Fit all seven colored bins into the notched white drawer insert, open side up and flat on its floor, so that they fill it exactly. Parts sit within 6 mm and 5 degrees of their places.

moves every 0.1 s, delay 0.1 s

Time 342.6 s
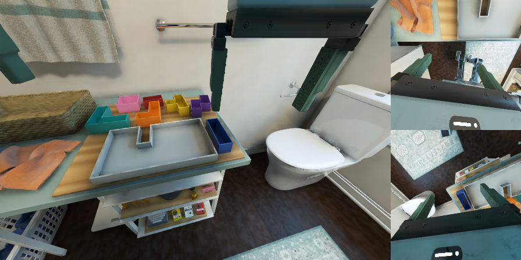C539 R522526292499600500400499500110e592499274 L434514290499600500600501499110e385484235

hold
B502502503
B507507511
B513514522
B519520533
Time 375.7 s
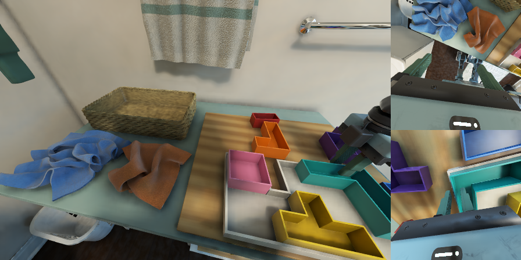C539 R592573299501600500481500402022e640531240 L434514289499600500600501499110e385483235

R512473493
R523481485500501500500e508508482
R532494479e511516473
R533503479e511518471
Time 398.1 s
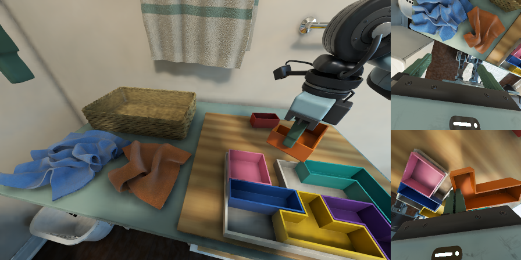C539 R556559305499600500581501559002e620525267 L434514289499600500600501499110e385483235

R500499492500518500500
R500500492500518500500
R500500492500518500500
R500500492500518500500
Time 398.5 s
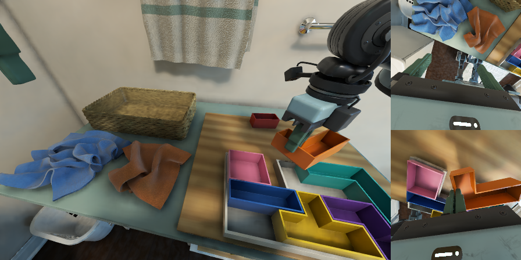C539 R556559302499600500594501535002e622524266 L434514290499600500600501499110e385484235

R500499492500518500500
R500499492499518500500
R500500492499517500500
R500500493500517500500e502494495
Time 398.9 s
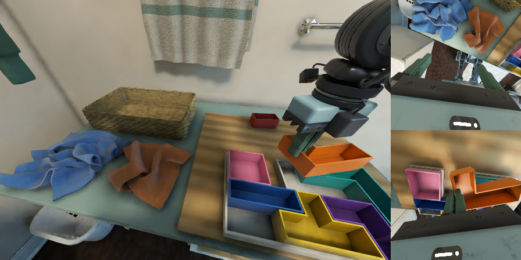C539 R556559299499600500600501508002e623523264 L434514290499600500600501499110e385484235

R500501493500517500500
R500503493500515499500
R500505496500510500500
R500506498500505500500
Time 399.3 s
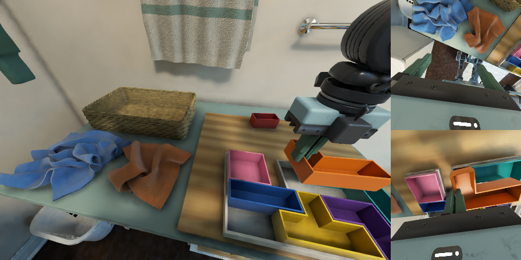C539 R556560296499600500599501485002e624522262 L434514290499600500600501499110e385484235

R500505499499502500500
hold
hold
hold
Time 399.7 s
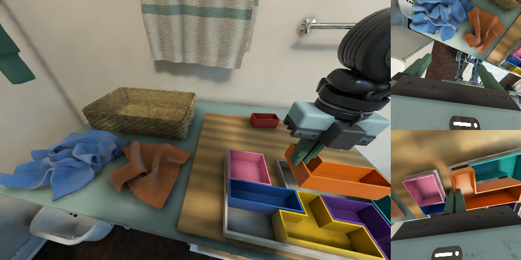C539 R556561295499600499598501481002e624523262 L434514290499600500600501499110e385484235

hold
R500502500501501499500
R499505500
R499509500501500499500
R500513500
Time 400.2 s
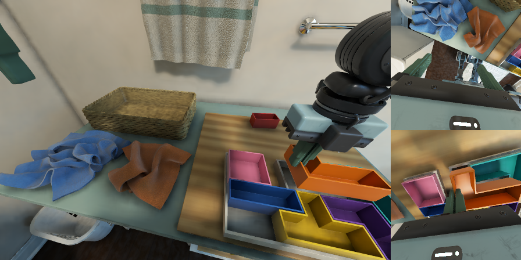C539 R556563295500600501598500481002e624523263 L434514290499600500600501499110e385484235

R500516500
R500518500
R500518500
R500515500
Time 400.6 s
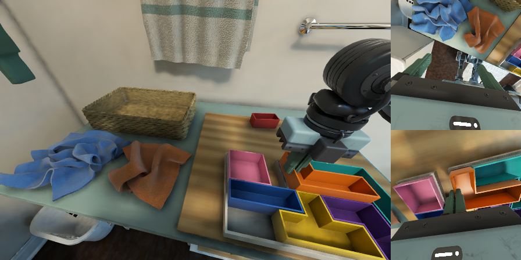C539 R555571295500600501598500481002e625527263 L434514290499600500600501499110e385484235

R500510500
R500507500
hold
R500501500
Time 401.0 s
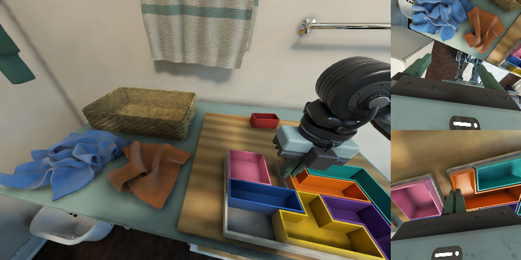C539 R556574295500600501598500481002e625528263 L434514290499600500600501499110e385484235

hold
hold
R500501500500500500520
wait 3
R500496500
